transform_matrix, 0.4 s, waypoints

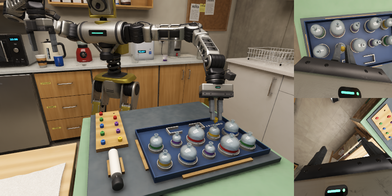R 393 -90 1130, 0 0 -100, 0 100 0, 110. L 379 660 915, 49 14 -86, 27 -96 0, 14. Base. Camera 956 593 1207, -87 -30 -38, -33 94 0
right matrix: -1.000 0.002 0.001 0.393 0.002 1.000 0.000 -0.090 -0.001 0.000 -1.000 1.130; gripper: 0.110
left matrix: 0.831 0.270 0.487 0.379 0.234 -0.963 0.136 0.660 0.505 0.001 -0.863 0.915; gripper: 0.014
base: 0.000 0.000 0.000

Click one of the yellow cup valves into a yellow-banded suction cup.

right matrix: -1.000 0.002 0.000 0.393 0.002 1.000 0.000 -0.090 0.000 0.000 -1.000 1.130
left matrix: 0.831 0.270 0.486 0.379 0.232 -0.963 0.138 0.663 0.506 -0.002 -0.863 0.912; gripper: 0.000
